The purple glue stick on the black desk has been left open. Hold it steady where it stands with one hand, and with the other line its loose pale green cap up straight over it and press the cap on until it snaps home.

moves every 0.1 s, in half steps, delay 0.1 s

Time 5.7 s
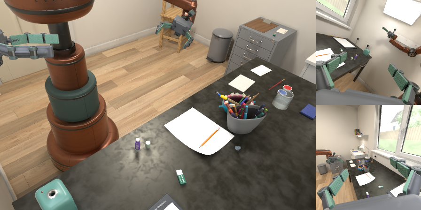C542 R439574381596507526527473408138e316586425 L521625503461507408410475536138e475589607

hold
R500502500 L500504500
R500512500e498512499 L500512500e498514499
R500526500e497524497 L500528500e496530499
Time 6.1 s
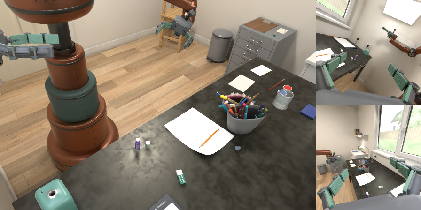C542 R439574381596507526527473408138e316586425 L521625503461507408410475536138e475589607

R500544500e497540497 L500542500e496548499
R500556500e496550499 L500556500e497556495
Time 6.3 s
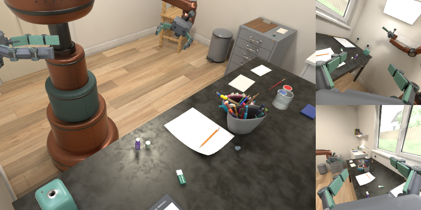C542 R439576381596507526527473408138e316589425 L521628503461507408410475536138e475593607

R500566500e499556502 L500566500e498560493
R500564500e499556502 L500564500e498560493
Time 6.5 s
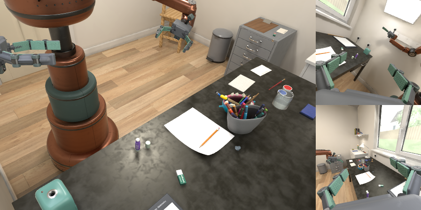C542 R439581381596507526527473408138e315593425 L521633503461507408410474536138e475598606

R500560500e499556502 L500560500e497558497
R499556502e498554499 L500554500e498556499
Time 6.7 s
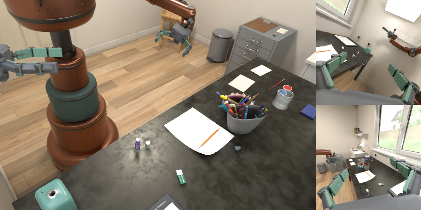C542 R439587381596507526527473408138e316598425 L521639503461507408410474536138e475603605

R498556501e496554499 L500554500e498556499
R499556502e496554499 L500554500e498556499
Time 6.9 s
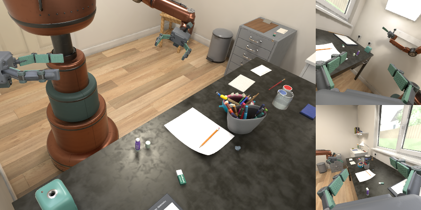C542 R439591381596507526527473408138e315603425 L521643503461507408410474536138e475608605

R500554500e499554498 L500554500e498556499
R500554500e499554498 L500554500e499556502
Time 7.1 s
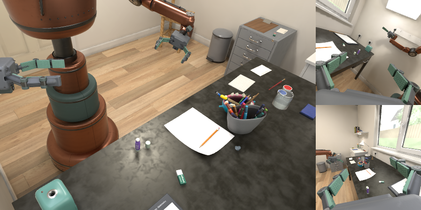C542 R439596381596507526527473408138e315607425 L521648503461507408410474536138e475612605

R500554500e499556498 L499554502e499556502
R500554500e499556498 L498554501e498556501
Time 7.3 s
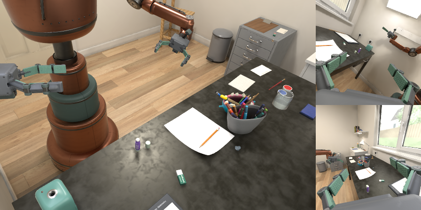C542 R439601381596507526527473408138e315612425 L521652503461507408410475536138e475617605

R500554500e499554498 L499554502e498556499
R498552499e499554498 L500554500e498556499
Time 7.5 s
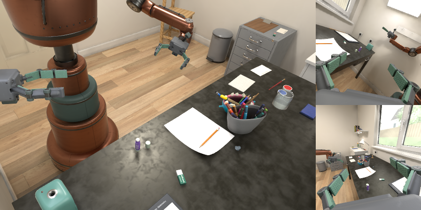C542 R439605381596507526527473408138e315616425 L521657503461507408410475536138e474622605

R498548499e497552497 L500550500e499556502
R500540500e495550495 L500540500e498552506
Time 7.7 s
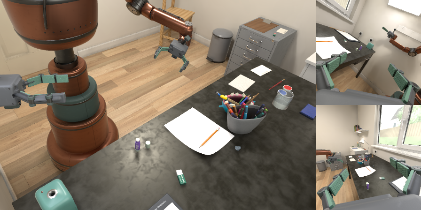C542 R439608381596507526527473408138e315618425 L521660503461507408410475536138e474624605

R500526500e495534495 L500526500e498536506
hold
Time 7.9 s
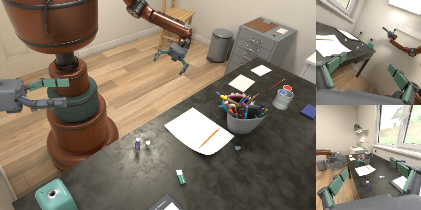C542 R439613381596507526527473408138e314624424 L521665503461507408410474536138e474630606

L500502500
hold
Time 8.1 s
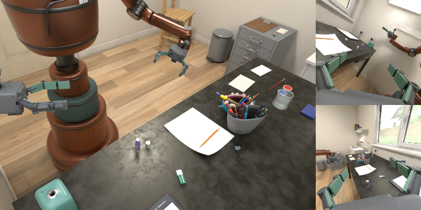C542 R439614381596507526527473408138e314625424 L521665503461507408410475536138e474631606

hold
hold
R507518504501502504489 L496502476503500497489
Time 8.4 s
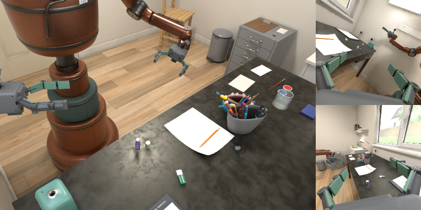C542 R439614381596507526527473408138e314625424 L521665503461507408410475536138e474631606

R516536509504504509478 L491502450506500493478
R527562514504506516500 L486502413512502487500
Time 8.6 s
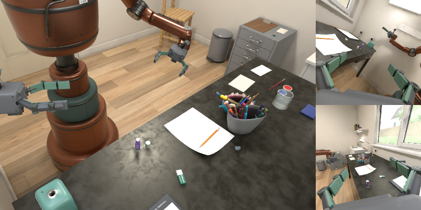C542 R440615381596508525527473407135e314625424 L521665501461508408410475536136e475631605

R537580516507508519473 L482504390517502484473
R540592519506510522500 L483504373518504480500
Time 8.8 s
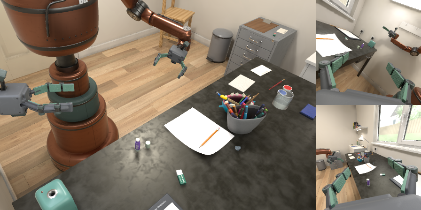C542 R442620382596511524526476407120e315625424 L520666494461512409410477536120e476631602

R544596522508510523479 L482504369518504480478
R542596522506512524500 L482504367518504480500
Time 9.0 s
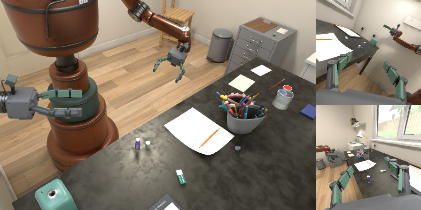C542 R445626384596515522525479406106e315626425 L519666486460517410409479536107e478631600

R544598522508512525486 L480504368520502481485
R542596520506512524500 L480504368520502481500
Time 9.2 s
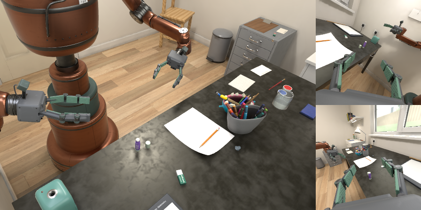C542 R449636386595523519523483404093e317627425 L517667472460526412408483537093e483632592

R542596522506512522482 L480504368520502481482
R542596522506514522500 L482504367520504481500
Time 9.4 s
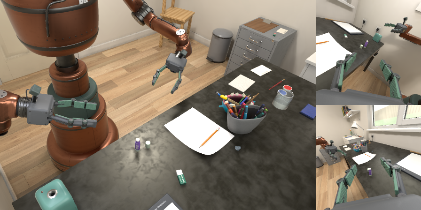C542 R452642387595527517522486403083e318627425 L515667464461531413408485536083e484631589

R542598522506514522485 L482504367520504481486
R545596518506514522500 L482504369518506478500
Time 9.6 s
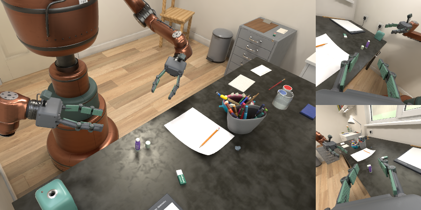C542 R456652389593534514518490402072e321628425 L514667451461539416408489537071e489630577

R547594519506514522481 L479508370520506481481
R547594517506514522500 L479516370520506481500
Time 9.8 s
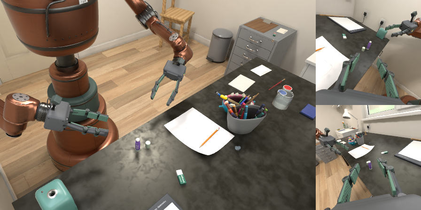C542 R460660391591540511515493401058e324628424 L512668440462546419408492539058e492629567

R548592515506516522500 L476526373520504481500
R547584511507514521500 L476540390517504482500
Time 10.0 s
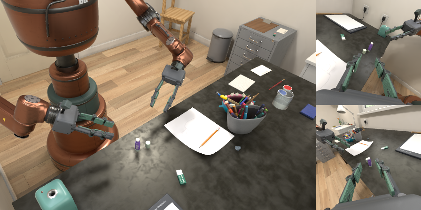C542 R464667392589545508511496401050e328628423 L510669429463552423409495540050e494627557

R545574508505514518500 L475550408515504483500
R538558504504510516500 L480552435514504487500
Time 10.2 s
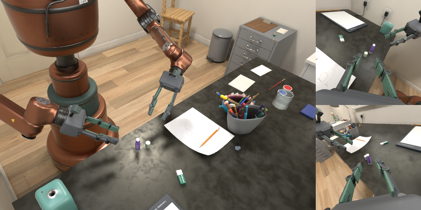C542 R468674393587550506507498400050e333628422 L508672419465557426409497541050e493626547

R531544502503508513500 L485548457511504489500
R518526501 L490532477
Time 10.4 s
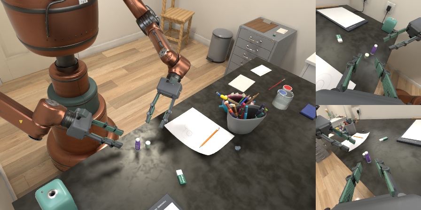C542 R471679394585552504505500400050e335628422 L507676415465560428409499542050e493625544

R508512500
R502504501499502502500
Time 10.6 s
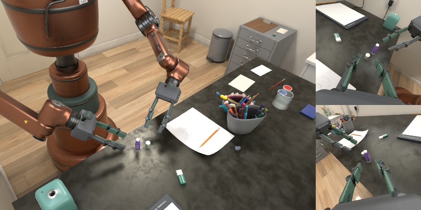C542 R473682394583555503503501400050e338627421 L506680412466563430410500543050e492624539

hold
hold
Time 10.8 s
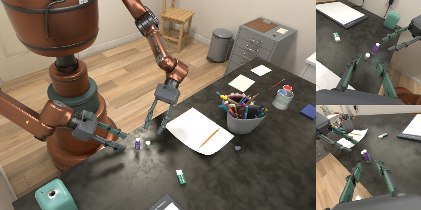C542 R473682394583555503503500400050e338627421 L506680412467564430410500543050e492624539

hold
L496512491
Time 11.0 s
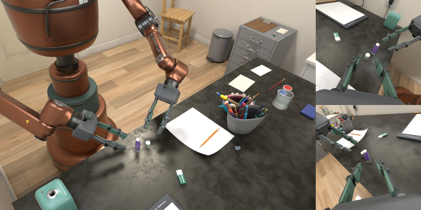C542 R474682394583556502502500400050e338627421 L506680412467564430410500543050e492624539

L491522479
L485534465
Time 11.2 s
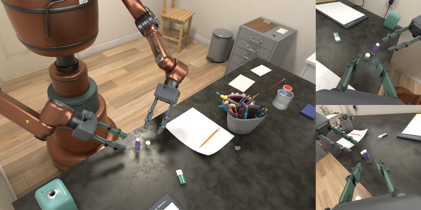C542 R474682394583556502502500400050e338627421 L505681411467564430410500543050e491624537

L482536460500500500493
L481536462
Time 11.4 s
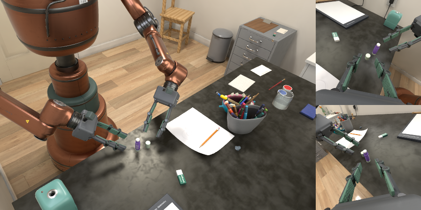C542 R474682394583556502502500400050e338627421 L505683409466563430410500543050e490624535

L484530467500500500488
L488524476
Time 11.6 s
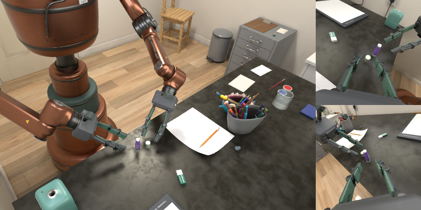C542 R474682394583556502502500400050e338627421 L503687405466563430410500543043e488623529

L493514481
L494508490
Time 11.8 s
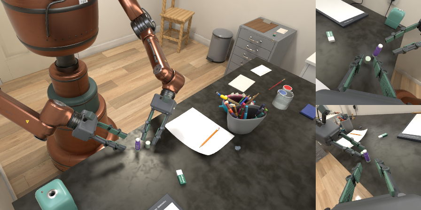C542 R474682394583556502502500400050e338627421 L502689403466563430410500544038e487623526

hold
hold
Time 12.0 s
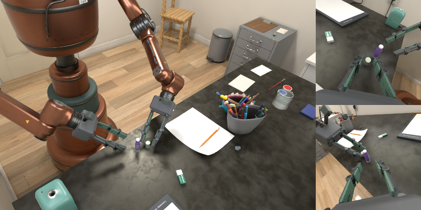C542 R474682394583556502502500400050e338627421 L501689402466563430410500544038e486623526

L500500500501498498462
hold
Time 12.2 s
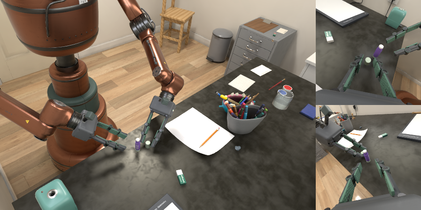C542 R474682394583556502502500400050e338627421 L501689402466563430410500543038e486623526

hold
L499500502500500500500
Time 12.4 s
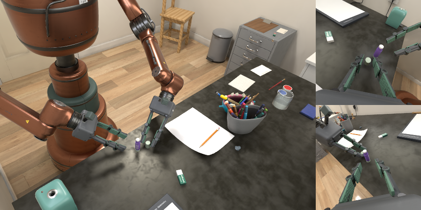C542 R473682394583556502502500400050e338627421 L501689402467564430410500543028e486623526

hold
hold
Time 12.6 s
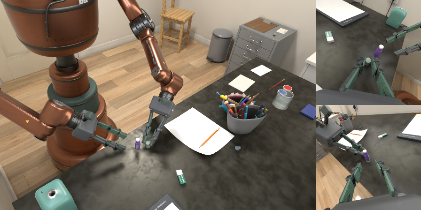C542 R473682394583556502502500400050e338627421 L501689402467564430410500543020e486623526

hold
hold
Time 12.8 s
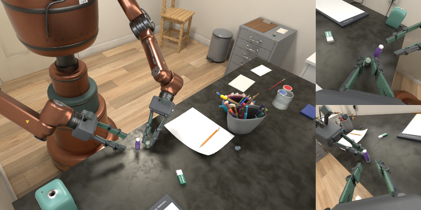C542 R473682394583556502502500400050e338627421 L501689402467564430410500543020e486623526

hold
hold
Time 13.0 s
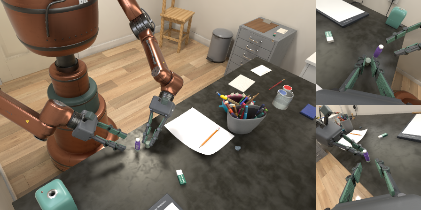C542 R473682394583556502502500400050e338627421 L501689402467564430410500543020e486623526

L500476500
R502500501 L502452501500498500500
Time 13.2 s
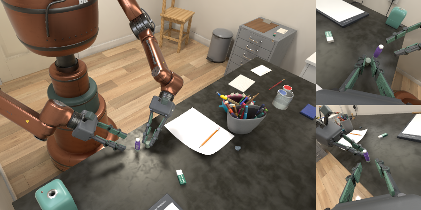C542 R473682394583556502502500400050e338627421 L501689402467564430410500543019e486623526

R516508502 L500418500500494500500
R530516504 L494398498500492500500
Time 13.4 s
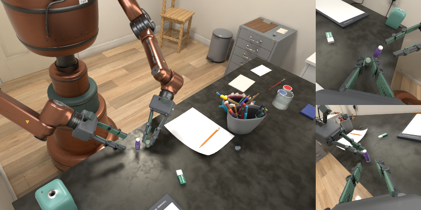C542 R474682394583556502502500400050e339627421 L501685402468564430409500542019e488623529

R546526506 L484388491499492502500
R552530506500500500493 L471392486498492501500e514498518
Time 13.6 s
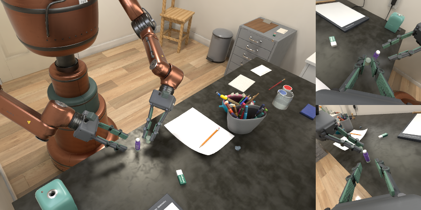C542 R476684394583556502503501400050e343628422 L501677402470564430408500540019e489624532

R551530503 L454422477499492502500
R541528503498500499488 L445454475
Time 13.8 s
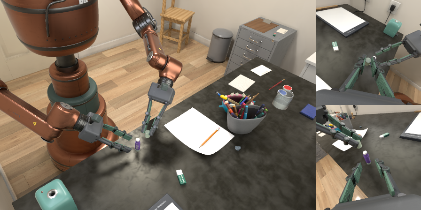C542 R480685394583555503503501400050e345629423 L499670401470564429408500538019e490624533

R531520500 L449488476500496500500
R523516500 L463508482
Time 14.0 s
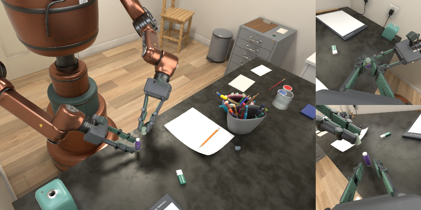C542 R484688395583555503503500400038e352630425 L494664398472564428407500536019e488624532

L482514491498498499500
hold
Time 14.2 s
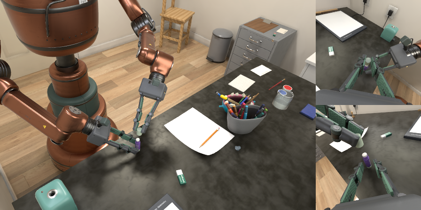C542 R486690394583555503503500400038e354630426 L491665397473564428407500536019e486625531

hold
R499500502500502500462
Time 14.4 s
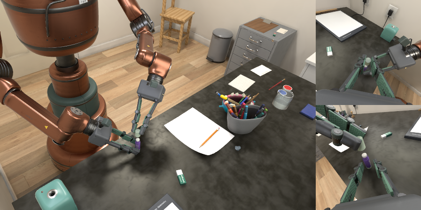C542 R487690395583555502503500400038e354630426 L491666397473563428406500535019e486626531

hold
hold
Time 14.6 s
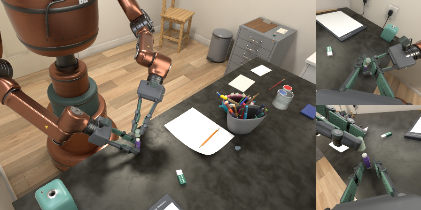C542 R487690395583555502503500400036e354630426 L491666397473563428406500535019e486626531

hold
hold
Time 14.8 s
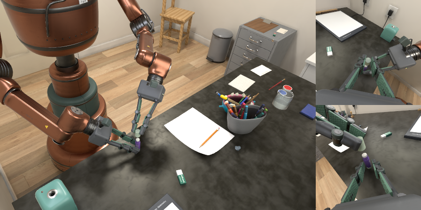C542 R487690395583555502502500400021e354630426 L491666397473563428406500535019e486626531

hold
hold
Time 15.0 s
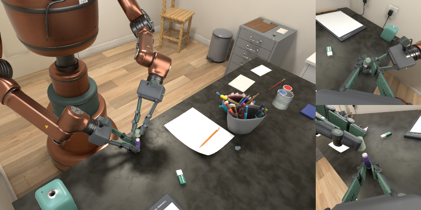C542 R487690395583555502502500400019e354630426 L491666397473563428406500535019e486626531

hold
hold
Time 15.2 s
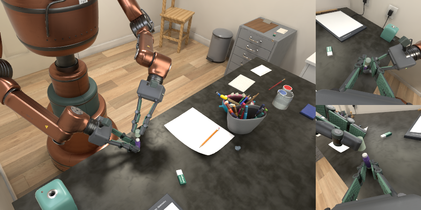C542 R487690395583555502502500400018e354630426 L491666397473563428406500535019e486626531

hold
L500502500
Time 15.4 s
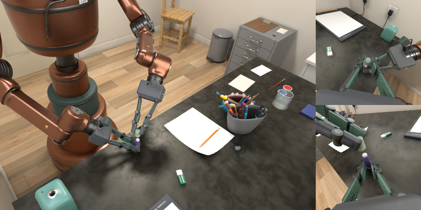C542 R487690395583555502502500400018e354630426 L491666397473563428406500535019e486626531

L500506500
L500512500
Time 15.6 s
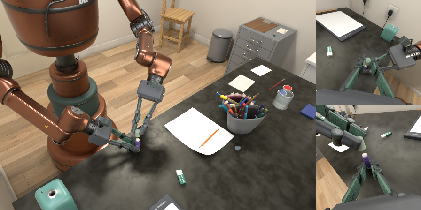C542 R486690395583555502502500400018e354630426 L491666397473563428406500535019e486626531

L500514500
L500514500
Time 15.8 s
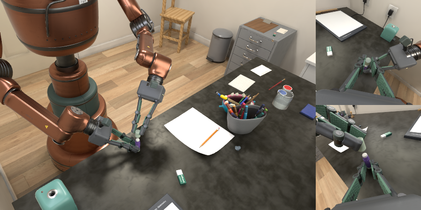C542 R486690395583555502502500400018e354630426 L491667397473563428406500535019e486626531

L500514500
L500514500
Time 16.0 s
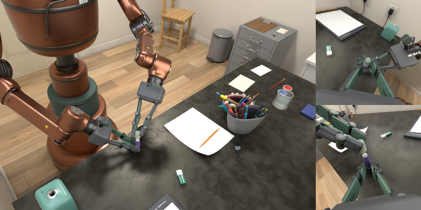C542 R486690395583555502502500400018e354630426 L491668397473563428406500535019e485626531

L500514500
L500514500
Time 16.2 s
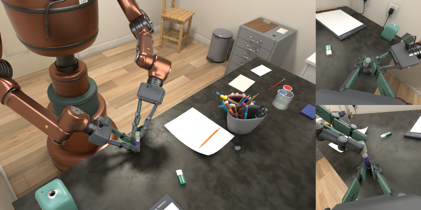C542 R486690395583555502502500400018e354630426 L491670397473563428406500535019e485626531

L499514502
L499514502
